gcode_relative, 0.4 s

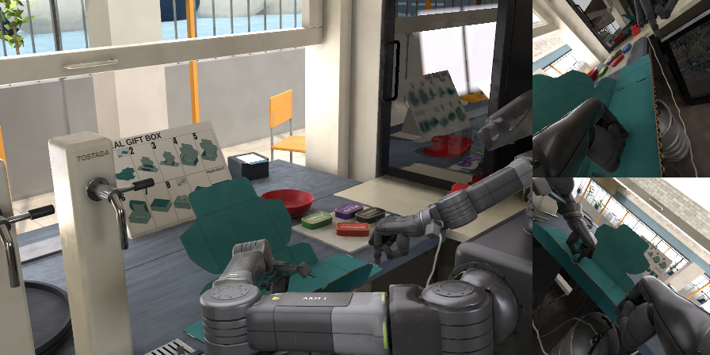R 427 -164 87, 32 12 -94, 89 31 34, 0, tips 21 44 80, 17 48 125, 6 43 74, -10 40 66, -23 39 60. L 540 49 15, 10 -17 -98, -46 86 -19, 0, tips 21 -44 80, 17 -47 124, 6 -43 75, -10 -40 66, -22 -39 60. Base. Camera -378 930 729, 70 -64 -31, -68 -73 -2

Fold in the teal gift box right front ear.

T1 G91 G1 X20.3 Y-3.8 Z-33.3 A0.0 B0.0 C0.2 S0.0
T2 G91 G1 X0.0 Y0.2 Z0.0
T2 M100 (index) -0.2 -1.5 0.8
